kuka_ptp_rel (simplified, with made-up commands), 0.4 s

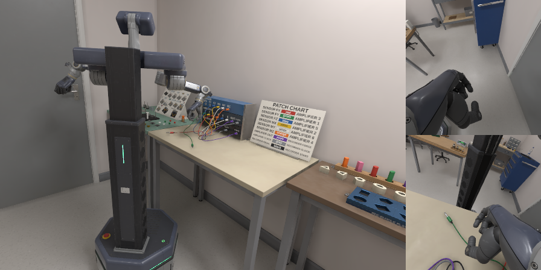R joints -23 87 105 100 -114 -105 161, 262 -319 136, -25 -18 -95, -60 80 0, 11, tips 17 28 106, 18 65 108, 6 44 74, -10 40 66, -21 39 59. L joints 4 104 97 84 56 55 -100, 351 635 248, 34 28 -90, 85 -49 17, 11, tips 17 -28 107, 17 -66 107, 6 -43 74, -10 -41 66, -22 -39 59. Torso joints 608. Base. Camera -1150 -421 496, 95 3 -30, 5 -100 6

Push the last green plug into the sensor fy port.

R: PTP_REL {A1 11.21, A2 -6.61, A3 8.54, A4 9.34, A5 12.25, A6 4.64, A7 0.26}
R: GRIP(11.4)
L: PTP_REL {A1 -0.01, A2 0.10, A3 -0.11, A4 -0.04, A5 -0.08, A6 0.14, A7 -0.01}
SET_torso({t1 -1.1})
